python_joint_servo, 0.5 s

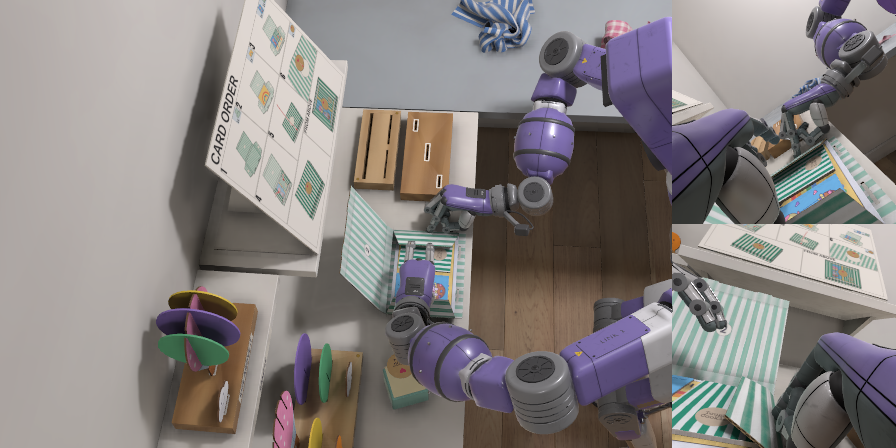R joints 90 48 -106 120 -33 -75 131, 533 -104 15, 65 28 -71, 76 -25 60, 0, tips 21 43 81, 18 46 124, 6 44 74, -10 40 66. L joints 123 37 -123 80 2 44 71, 536 41 53, 0 -46 -89, 0 89 -46, 84, tips 15 22 117, 21 -114 119, 5 -41 64, -13 -116 116. Torso joints 364. Base. Camera 475 878 1596, 14 -52 -84, -99 -11 -9
right.servo_j([1.573, 0.837, -1.846, 2.096, -0.571, -1.306, 2.280])
right.gripper.move(0.000)
right.move_thumb(0.021, 0.043, 0.081)
right.move_index(0.018, 0.046, 0.124)
right.move_middle(0.006, 0.044, 0.074)
right.move_ring(-0.010, 0.040, 0.066)
left.servo_j([2.152, 0.650, -2.149, 1.395, 0.042, 0.772, 1.237])
left.gripper.move(0.084)
left.move_thumb(0.015, 0.022, 0.117)
left.move_index(0.021, -0.114, 0.119)
left.move_middle(0.005, -0.041, 0.064)
left.move_ring(-0.013, -0.116, 0.116)
torso.move(0.364)
base.move(0.000, 0.000, 0.000)

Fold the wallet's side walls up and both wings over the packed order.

right.servo_j([1.569, 0.835, -1.849, 2.093, -0.567, -1.302, 2.280])
right.move_thumb(0.021, 0.044, 0.081)
right.move_index(0.019, 0.038, 0.120)
left.servo_j([2.146, 0.647, -2.142, 1.392, 0.047, 0.772, 1.233])
left.gripper.move(0.083)
left.move_thumb(0.015, 0.021, 0.118)
left.move_middle(0.005, -0.040, 0.064)
